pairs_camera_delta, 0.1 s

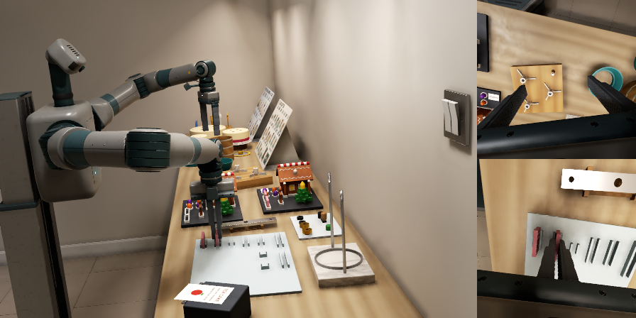R -66 227 1682, 8 97 23, 100 -9 0, 6. L -116 -122 2359, 8 97 23, -40 -18 90, 128. Base. Camera 643, -8 -97 -23

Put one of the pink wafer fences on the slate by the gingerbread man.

R: position x=-7 y=-31 z=+4 grip=-2 | L: position x=+0 y=+0 z=+0 | base forward=+0 left=+0 turn_left=+0.0
